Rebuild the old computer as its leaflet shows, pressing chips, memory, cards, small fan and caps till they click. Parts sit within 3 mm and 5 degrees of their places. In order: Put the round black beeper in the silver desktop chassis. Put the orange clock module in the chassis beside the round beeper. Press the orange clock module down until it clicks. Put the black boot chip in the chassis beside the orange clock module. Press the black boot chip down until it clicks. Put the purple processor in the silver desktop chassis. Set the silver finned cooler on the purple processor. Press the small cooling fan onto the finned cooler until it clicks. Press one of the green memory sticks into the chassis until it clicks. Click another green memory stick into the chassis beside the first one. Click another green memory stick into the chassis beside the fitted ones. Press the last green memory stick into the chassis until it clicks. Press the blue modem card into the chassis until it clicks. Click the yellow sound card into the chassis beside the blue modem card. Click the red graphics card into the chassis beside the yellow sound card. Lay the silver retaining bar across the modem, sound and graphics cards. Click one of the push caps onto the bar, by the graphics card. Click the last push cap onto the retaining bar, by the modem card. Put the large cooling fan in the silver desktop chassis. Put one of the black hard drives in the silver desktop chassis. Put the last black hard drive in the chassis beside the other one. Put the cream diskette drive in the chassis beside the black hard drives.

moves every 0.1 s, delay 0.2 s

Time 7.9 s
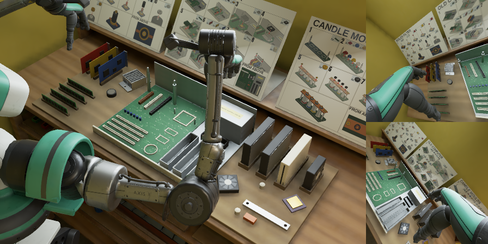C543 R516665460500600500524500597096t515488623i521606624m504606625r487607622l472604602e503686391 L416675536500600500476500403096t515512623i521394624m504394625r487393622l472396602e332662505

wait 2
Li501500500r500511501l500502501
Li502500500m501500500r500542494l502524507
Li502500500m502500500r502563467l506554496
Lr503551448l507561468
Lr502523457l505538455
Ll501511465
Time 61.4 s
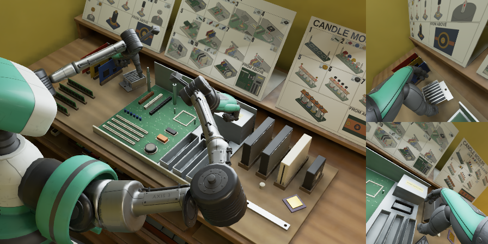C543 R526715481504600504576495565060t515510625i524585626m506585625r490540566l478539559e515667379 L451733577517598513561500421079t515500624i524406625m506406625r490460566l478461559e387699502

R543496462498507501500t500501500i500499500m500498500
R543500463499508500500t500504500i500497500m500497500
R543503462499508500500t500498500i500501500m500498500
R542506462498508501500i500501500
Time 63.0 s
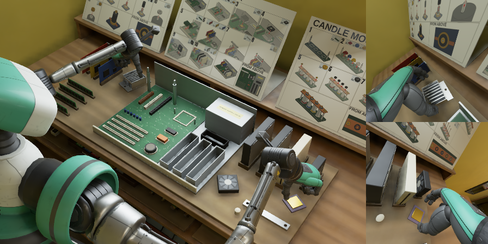C543 R576739437500600499592500540057t515511625i524583625m506583625r490540566l478539559e509704356 L451733577517598513561500421079t515500624i524406625m506406625r490460566l478461559e387699502

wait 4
R499499500
hold
hold
R500499499
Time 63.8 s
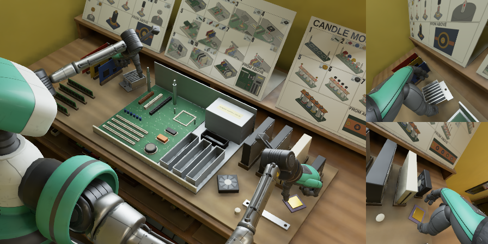C543 R576740438500600500592500540057t515511625i524583625m506583625r490540566l478539559e509704355 L451734577517598513561500421079t515500624i524406625m506406625r490460566l478461559e387699502

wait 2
R499509501
R498518501
R499521500
R500515500
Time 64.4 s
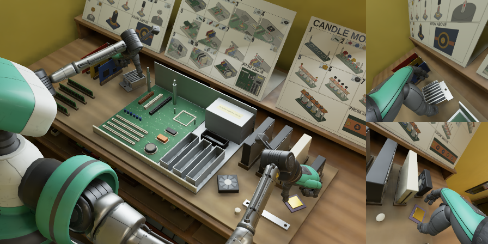C543 R576742438500600499592500540057t515511625i524583625m506583625r490540566l478539559e509704355 L451733577517598513561500421079t515500624i524406625m506406625r490460566l478461559e387699502

R500509500
R499504500
hold
hold
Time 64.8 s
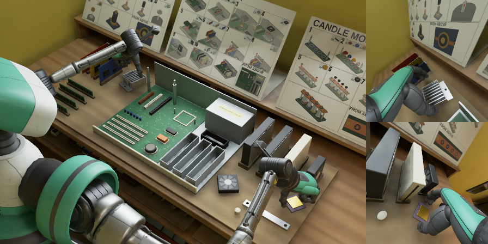C543 R575748438500600500592500540057t515511625i524583625m506583625r490540566l478539559e509706355 L451734577517598513561500421079t515500624i524406625m506406625r490460566l478461559e387699502

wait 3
R500500500
Rt500503500i500497500m500497500
Rt500508500i500492500m500492500
Rt500512500i500488500m500488500
Rt500511500i500488500m500488500
Rt500511500i500487500m500488500
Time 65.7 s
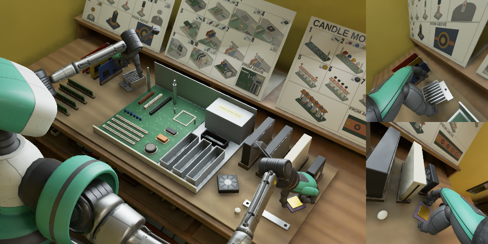C543 R575748438500600500592500540047t515516625i524578626m506578625r490540566l478539559e509706355 L451734577517598513561500421079t515500624i524406625m506406625r490460566l478461559e387699502

R500500500t500509500i500494500m500499500
Rt500501499i500498499m500498499
R500501500500501501500t501507498i499497499m500496498r500500499
Rt501511497i499494498m500493498r500500497l501501498
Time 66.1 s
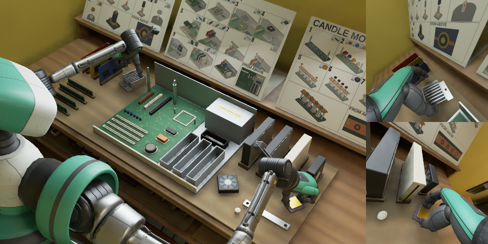C543 R575748438500600500592500540032t514522625i524567626m507570627r490540566l478539559e509706355 L451733577517598513561500421079t515500624i524406625m506406625r490460566l478461559e387699502

Rt502515496i499493498m499492497 L500500500
Rr500500497l501501497
Rt502515497r500500497
R500499499l500500498
R500498499r500500497l500500498
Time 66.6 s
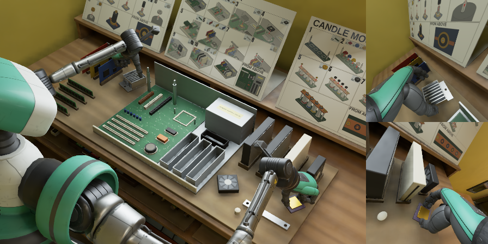C543 R575748438500600500592500539033t514522624i524568625m506571626r490540562l479540556e509705355 L451734577517598513561500421079t515500624i524406625m506406625r490460566l478461559e387699502

R500497500
Rr500501497l500501498
R499496500
R499488500r500501498l500501498
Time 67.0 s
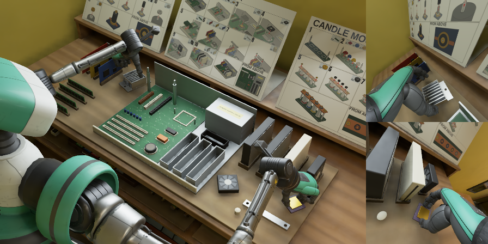C543 R576747438499600500592501539033t514522625i523568625m506570626r490540559l479540554e509705355 L451734577517598513561500421079t515500624i524406625m506406625r490460566l478461559e387699502

R500477500
R500463500
R499454500r499501499l500501499
R498446502
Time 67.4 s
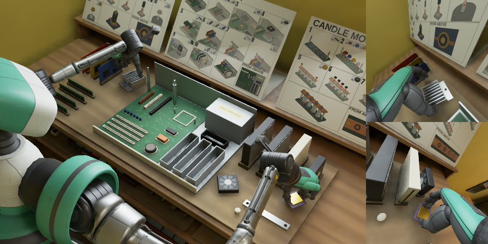C543 R575741438500600500592501539033t514522625i523568625m506570626r490541557l478541552e509705355 L451734577517598513561500421079t515500624i524406625m506406625r490460566l478461559e387699502

R494445505500499500500
R484453517500497500500
R472465531500494500500
R465477540500493500500
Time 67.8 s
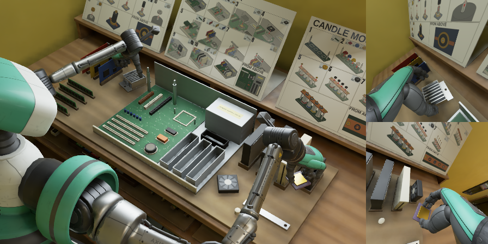C543 R574721439500600500592500540032t514522625i523568625m506570626r490542556l478542551e511699358 L451734577517598513561500421079t515500624i524406625m506406625r490460566l478461559e387699502

R462484543500493500500
R461490544500493500500
R461493544500492500500e503466519
R460495544501492501500e502469522
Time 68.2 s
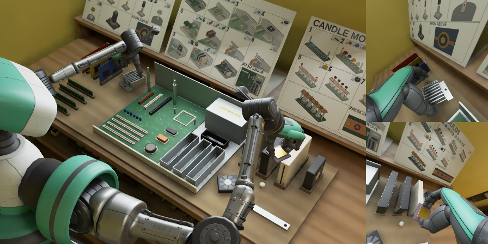C543 R560712455500600499587500548032t514522625i524568625m506570626r490542556l478542551e514686363 L451734577517598513561500421079t515500624i524406625m506406625r490460566l478461559e387699502

R460497545501492501500e501470527
R460498545501492500500
R460500545500492500500
R461502545500493500500
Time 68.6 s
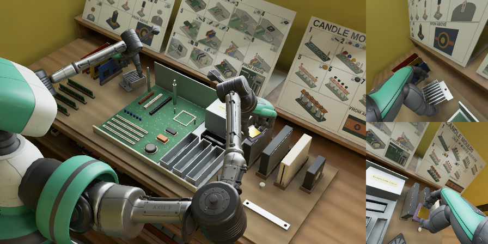C543 R546710470500600499583501556032t514522625i524568625m506570626r490542556l478542551e515672372 L451734577517598513561500421079t515500624i524406625m506406625r490460566l478461559e387699502

R461504544501493500500
R461507544501492501500
R461509544501492501500
R462512544501493500500e492491542
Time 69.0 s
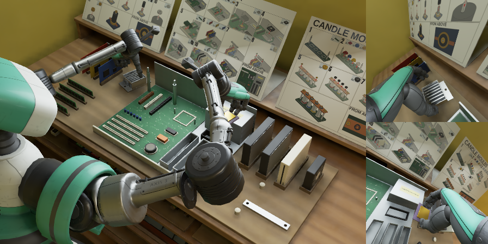C543 R530711488500600499576501565032t514522625i524568625m506570626r490542556l478542551e513660386 L451734577517598513561500421079t515500624i524406625m506406625r490460566l478461559e387699503

R462514544501493500500
R463519543501493500500
R465523541501493500500e493509542
R468531537501493500500e494515539
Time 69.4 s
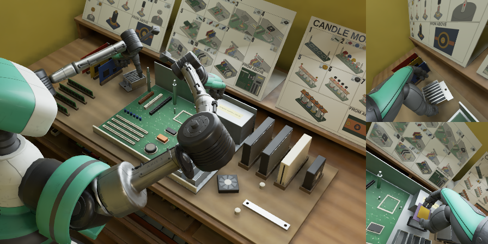C543 R512717508499600499568501573032t514522625i524568625m506570626r490542556l478542551e509655403 L451734577517598513561500421079t515500624i524406625m506406625r490460566l478461559e387699503

R473537532501494500500e493517536
R481539522501496500500
R490536513
R497527505
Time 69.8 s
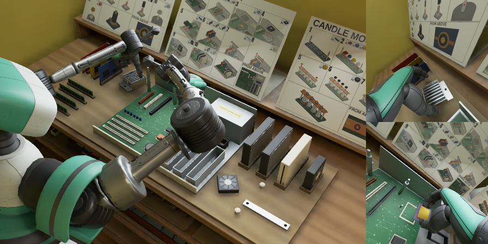C543 R499731521499600498562502579032t514522625i524568625m506570626r490542556l478542551e505659420 L451734577517598513561500421079t515500624i524406625m506406625r490460566l478461559e387699502

R500519501
R501509499
R501505499
R500501500
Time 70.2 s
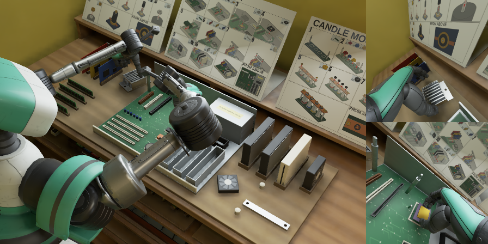C543 R498741524499600499561501579032t514522625i524568625m506570626r490542556l478542551e504663426 L451734577517598513561500421079t515500624i524406625m506406625r490460566l478461559e387699503

hold
hold
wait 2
R500500500500501500500e502504500
R501502501501502500500e503508501
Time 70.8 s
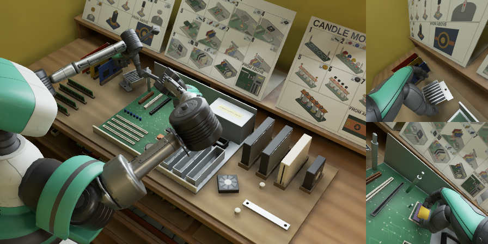C543 R498742524499600499561501579032t514522625i524568625m506570626r490542556l478542551e504664426 L451734577517598513561500421079t515500624i524406625m506406625r490460566l478461559e387699503

R501503502501503500500e502508502
R500506501
R500505501
R500505500
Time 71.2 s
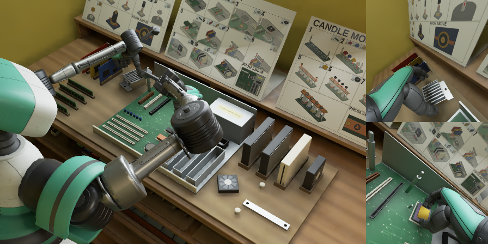C543 R498743524499600500563501577032t514522625i524568625m506570626r490542556l478542551e505666426 L451734576517598513561500421079t515500624i524406625m506406625r490460566l478461559e387699503

R500505499
R499505499
R499504499
R500502500
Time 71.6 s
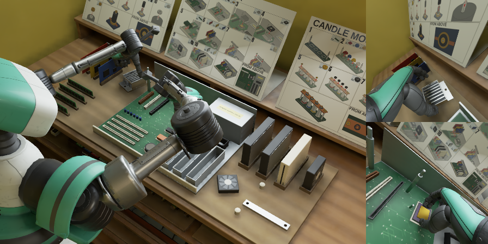C543 R498745524499600500564500577032t514522625i523567625m506570625r490542556l478542551e505667427 L451734577517598513561500421079t515500624i524406625m506406625r490460566l478461559e387699503

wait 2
R500500500r500501499 L500506500
R500499500t502511498i500497499m500495498r500500501l501499501 L500513500
Rt501503499i500503500m500501499l501499503 L500519500
Rt501497500i500508500m500505500r501497507l501498504 L500521500
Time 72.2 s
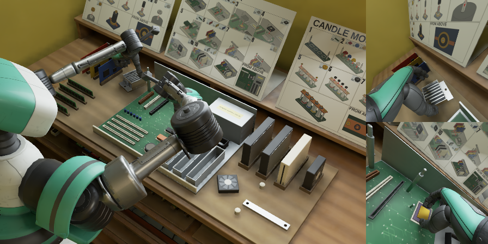C543 R498745524499600500564501577032t514522625i523567625m506570625r490542556l478542551e505668427 L451734577517598513561500421079t515500624i524406625m506406625r490460566l478461559e387700503

R500498500t501496500i500509500m500506500r500498508l501498506 L500517500
R500498500t501495500i500506500 L500512500
R500497500t500497500i500502500m500502500l500499504 L500506500
R500496499t500499500r500500502
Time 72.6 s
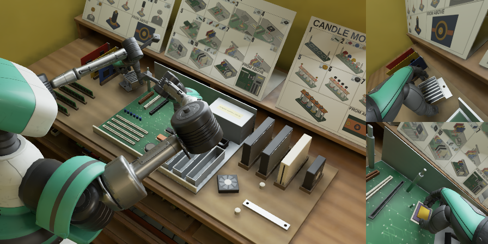C543 R498745524499600500563501577037t514521624i524573625m506573625r490540561l479540555e505667427 L451741577517598513561500421079t515500624i524406625m506406625r490460566l478461559e387703502

R500493499
R499491499
R499490500 L500500500
R500492500
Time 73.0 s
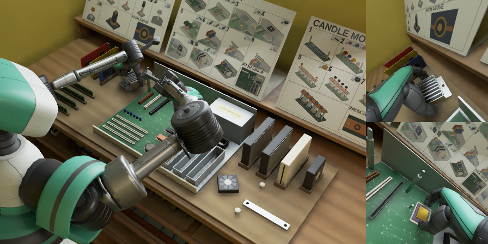C543 R498744524499600500563500577044t515517624i524576625m506577625r490540566l479539560e505667426 L451744577517598513561500421079t515500624i524406625m506406625r490460566l478461559e387704502

hold
hold
hold
R500490499 Lt500493500i500506500m500506500
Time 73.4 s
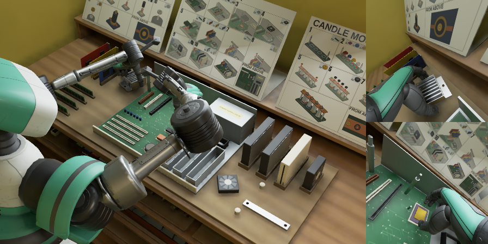C543 R498741524499600500563500577044t515517624i524576625m506577625r490540566l479539560e505666426 L451744577517598513561500421079t515500624i524406625m506406625r490460566l478461559e387704502

R501479496500499500500 Li500512500m500511500
R504469488500496500500e508492479 Lt500493500m500511500
R509465478500494500500t500497500i500503500m500503500 Lt500494500i500505500m500505500
R515467466500491500500t500492500i500508500m500508500
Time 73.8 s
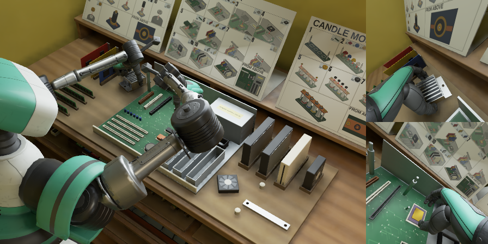C543 R498736523499600500563500578044t515517624i524576625m506577625r490540566l479539560e505664424 L451744577517598513561500421065t515494624i524415625m506414625r490460566l478461559e387704502

R518473458500488500500t500486500i500514500m500513500 Lt501487500i500505500m500504499r500500498l500500499
R520481453499486500500t500488500i500512500m500512500 Lt501480499i499510500m500509499r500500497l501500497
R521487451499485501500m500507500 Lt501477498i499512499m500510498
R522494449499485501500 Lt501477498i499513499m500512498r500500497l501499497
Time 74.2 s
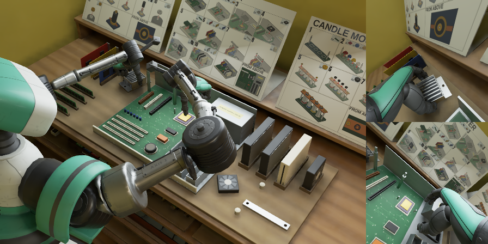C543 R504723510500600501551500586065t515507625i524587625m506587625r490540566l479539560e511662408 L451744577517598513561500421061t515492624i524416625m506416625r490460565l478461559e387704502

R523499448499485500500 Lr500500497
R523505449499485500500 Ll501499498
R522509449499485500500 L500498500r500500497l500500498
R522513450499485500500 L500490500
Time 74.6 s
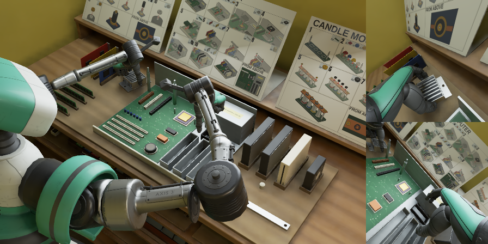C543 R512721492499600501535500594074t515502624i524591625m506591625r490540566l479539560e516670384 L451744577517598513561500421060t515491624i524417625m507416625r490460562l479460555e387704502

R521517451499485500500 L499479500m499511498r500499497l500500498
R520522453499486500500 L499465500
R519525455499487500500 L499456500t502479497i499511499m500510498r500499498l500499498
R517526462499489501500e485527473 L500448500
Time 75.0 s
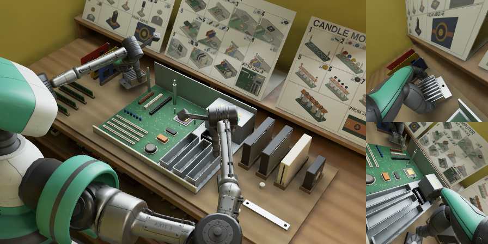C543 R522726470500600501513499599074t515502624i524591625m506591625r490540566l479539560e515687364 L451739577517598513561500421060t514491625i524417625m506417625r490459558l479460553e387702502

R513524470499491501500 L502445498500501500500t502479498r499499499e506466498
R509518480499494500500 L507446492500506500500t502480498l500499499e503467500
R505512487499496500500 L512451485500510500500t501481498i499510499m499509498r500499499
L518459479500515500500r500499499
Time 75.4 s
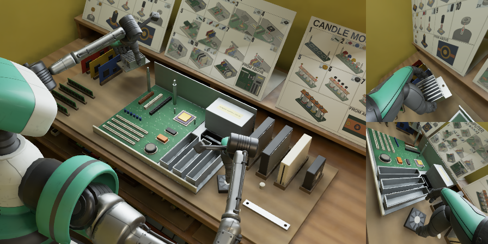C543 R528736456499600501498499600074t515502624i524591625m506591625r490540566l479539560e509699353 L451718576517598513560500420060t515491624i524417625m507417625r490459557l478459551e389692502

R501502498 L521468476500518500500t501482499m500508499r500499499
L523476474500519500500
L523481474500519500500
L524484473500520500500
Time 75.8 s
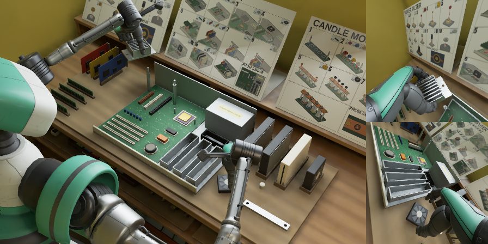C543 R530738454499600500496500600074t515502624i524591625m506591625r490540566l479539560e507701351 L459703568519598509541500409060t515492624i523417625m506417625r490457556l478458551e388685502

L523487473500520500500t501478497i500511499m500510498
L523490473499519499500t501477497i500512499
L523493473499519499500t501476497i499512499
L524495473500519500500t502478497i499511499e501498498
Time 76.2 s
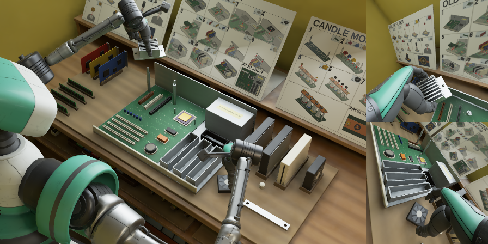C543 R530738454499600500496500600074t515502624i524591625m506591625r490540566l479539560e507701351 L469697557521598504515501401060t515491624i524417625m507417625r490457556l478458551e389685502

L524496473500519500500t502480498e500495498
L523498473500519500500t502481498i499510499m499509498e500493499
L523501474500520499500m499508499e498493501
L523504474500519499500t501482499i499509500e499493500
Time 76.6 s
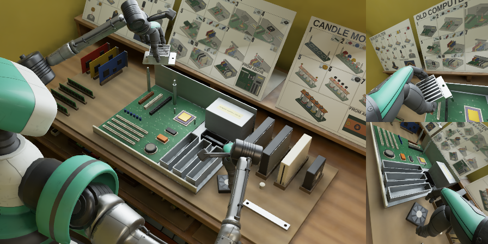C543 R530738454499600500496500600074t515502624i524591625m506591625r490540566l479539560e507701351 L478696546521598498489500401060t515492624i524417625m507417625r490457556l478458551e390684501

L523507474499519499500e501492499
L524512473499519500500e502494497
L523518474500519500500t501480498i499511499m500509498e502497498
L522527475500518500500t501478497i499512498m500510498e501500499
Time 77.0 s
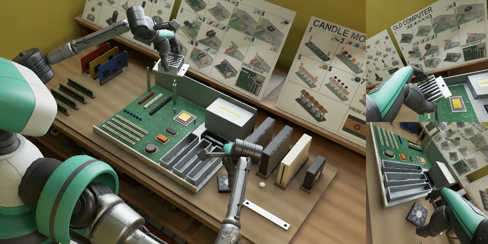C543 R530738454499600500496500600074t515502624i524591625m506591625r490540566l479539560e507701351 L488698535520598492463500407060t515491624i524417626m506416625r490457556l478458551e390681501

L520537478500516500500t501477497i499512499m500511498e500502499
L513547485499511499500e497508503
L506550492499506499500t502478497m500510498e495516505
L500548498t501479498e495521506
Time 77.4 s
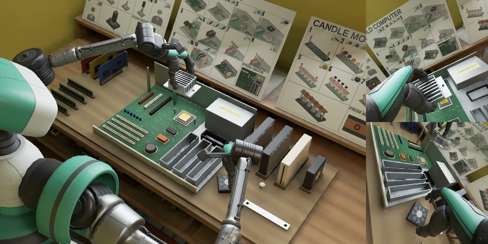C543 R530738454499600500496500600074t515502624i524591625m506591625r490540566l479539560e507701351 L497710525517598488442500419060t515491624i523417625m506417625r490457556l478458551e391681500

L500540499t501480498i500511499m500509499e497519504
L500528500t501481498e498513502
L499518500i499510499
L499507500
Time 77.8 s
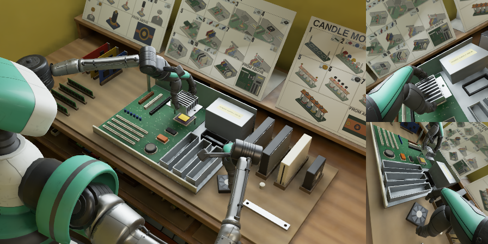C543 R530738454499600500496500600074t515502624i524591625m506591625r490540566l479539560e507701351 L498727524517598487439500421060t515491624i524417625m506417625r490457556l478458551e389687502

L499504500t501482498
hold
L500500500m500508499
Li500509500
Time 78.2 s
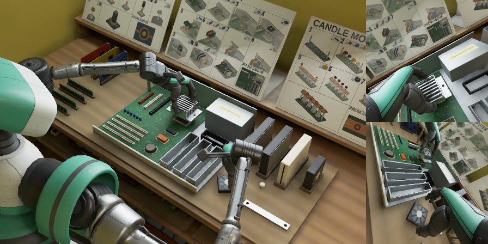C543 R530738454499600500496500600074t515502624i524591625m506591625r490540566l479539560e507701351 L498732524517598487439500421060t515492624i523417625m506417625r490457556l478458551e389690502

hold
hold
hold
hold
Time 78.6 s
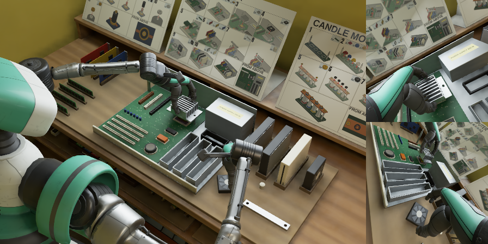C543 R530738454499600500496500600074t515502624i524591625m506591625r490540566l479539560e507701351 L498732524517598487439500421060t515491624i524417626m507416626r490457556l478458551e389690502

hold
L499498500
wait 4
L500500500501500500500
L500501500
L501503500t502482499i499510499m499509498
